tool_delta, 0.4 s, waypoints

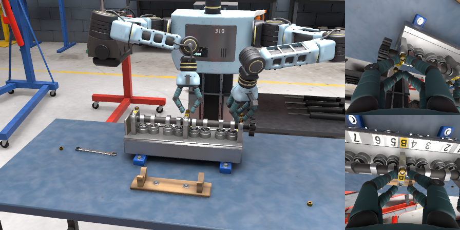R 50 525 1215, -2 96 -29, 100 0 -7, 20, tips 18 -18 131, 19 18 131, -19 18 131, -19 -18 131. L 228 527 1167, -6 95 29, -98 0 -19, 8, tips 19 13 131, 19 -12 131, -19 -6 128, -19 6 128. Base. Camera 1516, 0 41 91, 100 1 0

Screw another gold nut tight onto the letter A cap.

R508514497464500382499t500500500i500499500m500500500r500501500 L507486497536500617492t500492497i500512495m500506497r500494498 B500500500
